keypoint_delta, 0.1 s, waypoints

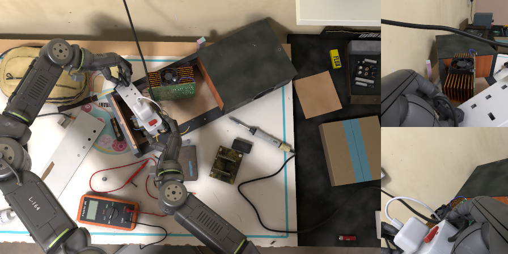R -97 983 186, -68 36 64, 71 9 70, 44, tips 10 17 104, 18 75 105, 3 72 106, -10 62 102, -23 63 92. L -192 1040 332, 39 79 -46, -77 1 -63, 12, tips 13 -30 104, 18 -51 106, 4 -57 106, -10 -57 102, -23 -50 92. Camera 1191, 0 98 19, 100 0 0

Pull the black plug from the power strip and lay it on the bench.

R500499499509501508488499488t508546476i499467494m501479495r500500500l500501500 L495503506518489498500490483t507458470i499525487m501513495r501506498l500500500
